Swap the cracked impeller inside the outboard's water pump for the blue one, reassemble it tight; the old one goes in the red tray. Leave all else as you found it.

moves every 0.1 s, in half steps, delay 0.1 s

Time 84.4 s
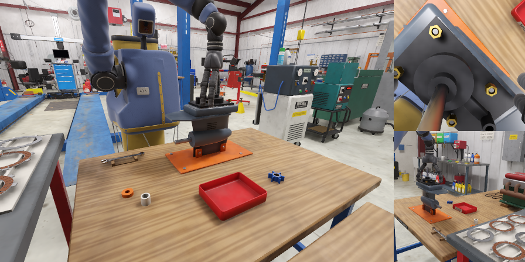C520 R516527434501600500469500405150t500413676i515585678m485585678e410395437

R544462495t500502500
R583484483t500499500
R567522483
R522544494
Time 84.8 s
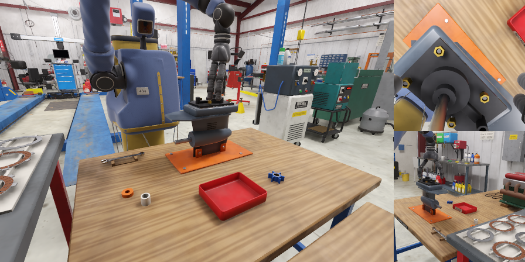C520 R528524432499600500470500405149t500414677i515585678m485585678e419397440

R477534512
R457510524
R447498521e460486498
R442494509e454486499
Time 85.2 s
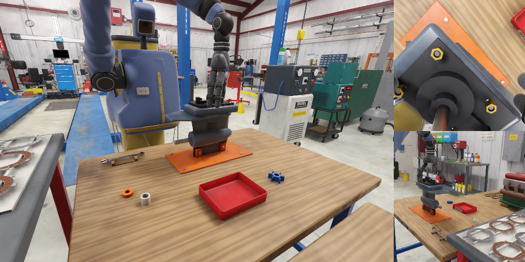C520 R523529434500600500468500405152t500408675i515585678m485585678e417397437

R460474502t500508502
R489458503
R542462494t500501500
R582486482t500499500
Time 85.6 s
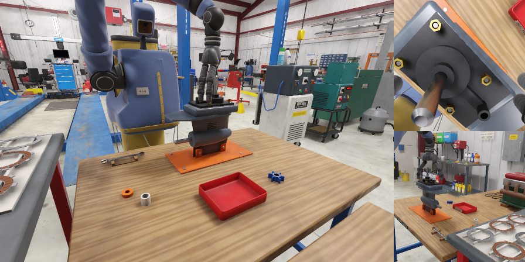C520 R519522434501600500470500405148t500415677i515585678m485585678e411394440

R567522483
R522544494
R480534511
R459510523
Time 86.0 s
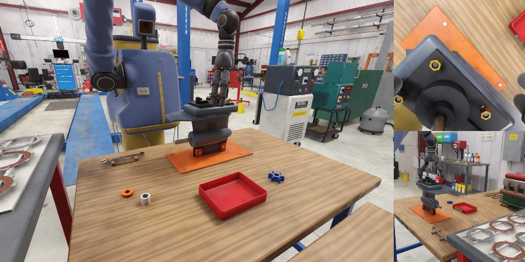C520 R527528432499600501469500405149t500414677i515585678m485585678e420398439

R451496525
R445494520
R461468508t500507502e462480515
R483444506e471476527
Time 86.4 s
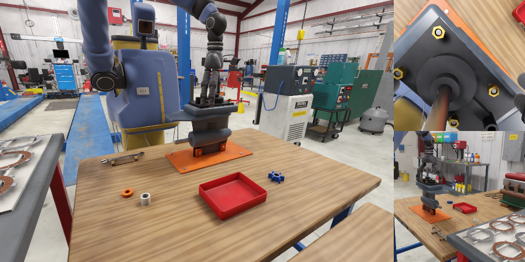C520 R517526435501600500469500405149t500413676i515585678m485585678e410395438

R497450505t500501500e485484522
Rt500499500
hold
hold
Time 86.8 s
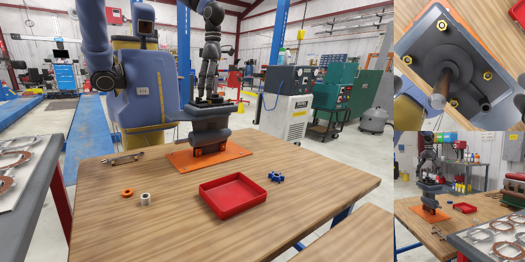C520 R517520436500600500470500405149t500414676i515585678m485585678e408393441

hold
hold
R502472505t500509500i500491500m500491500e494508483
R502444504t500512500i500488500m500488500e485502487
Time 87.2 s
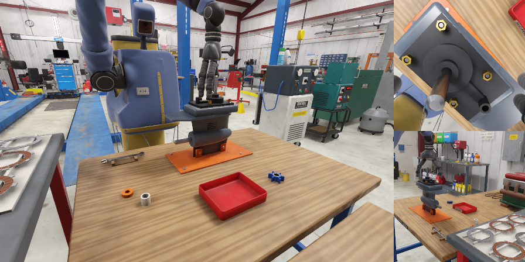C520 R516519436500600500470500405144t500416677i515583678m485583678e407393440

R501418503t500511500i500488500m500488500e479486513
R501404503499502502500t500507500i500489500m500489500e480474539
R502408508499514502500t500505500i500488500m500488500
R507424511499530502500t500505500i500488500m500488500
